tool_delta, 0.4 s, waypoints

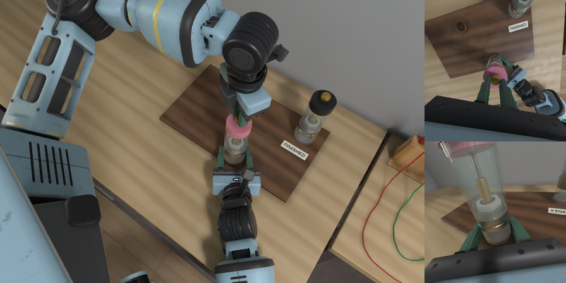R 62 737 353, 1 27 96, 100 0 -1, 57. L 62 565 355, 1 100 0, 44 -1 -90, 19. Base. Camera 774, 0 89 46, 100 -1 0

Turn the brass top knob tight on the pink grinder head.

R500500500500500500520 L500500491500500500531
